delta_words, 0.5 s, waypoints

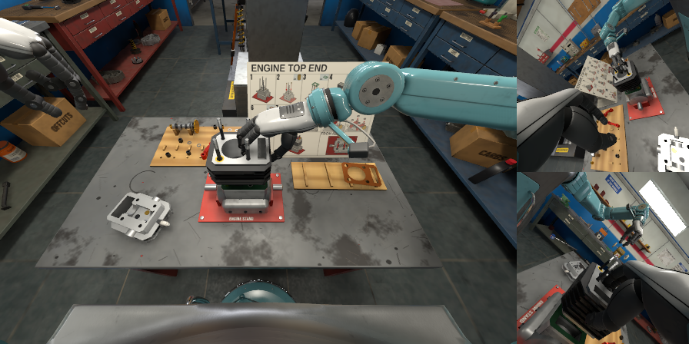R 1 285 248, -35 94 4, -94 -35 1, 44, tips 15 15 125, 21 74 126, 4 74 126. L -315 167 251, 0 100 0, -87 0 -50, 11, tips 15 -28 125, 15 -65 126, 6 -43 74. Base. Head 0 55. Camera 495, 0 82 57, 100 0 0

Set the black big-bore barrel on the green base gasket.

R down 31 near 1 tipleft 1 close 15t503538489i499476493m500487495 L right 0 open 1t500500500i500500500m500500500 E499500
